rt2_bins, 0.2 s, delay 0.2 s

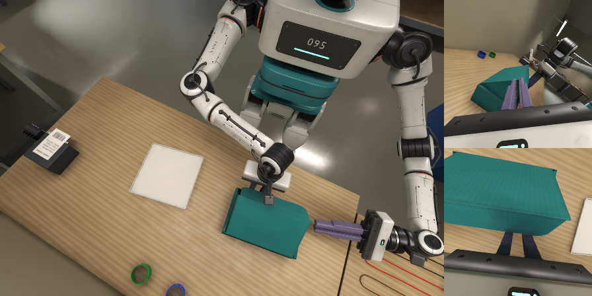R 496 2 91, 7 0 -100, 6 -100 0, 24. L 550 193 178, 19 -97 -16, -70 -25 67, 7. Base. Camera 708 -65 809, -40 -13 -91, -37 93 3

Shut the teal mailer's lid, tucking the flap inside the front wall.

0 128 128 128 128 128 128 207 126 100 125 146 149 144 247 128 128 128
